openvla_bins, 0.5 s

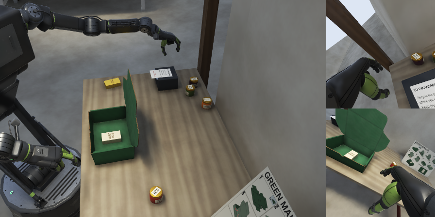R -375 200 1033, 4 61 79, 98 -18 9, 96, tips 15 -12 123, 24 105 125, 7 107 125, -10 40 66, -21 39 60. L 46 -323 1623, 18 70 69, -93 36 -12, 59, tips 15 -10 124, 24 -84 126, 6 -84 126, -10 -40 66, -21 -39 60. Base. Camera 989, 1 -75 -67

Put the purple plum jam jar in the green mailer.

129 129 128 128 128 128 255 128 128 128 128 128 128 128 128 128 128 128 128 128 128 128 129 129 128 128 128 128 158 128 128 128 128 128 128 128 128 128 128 128 128 128 128 128 194 149 99
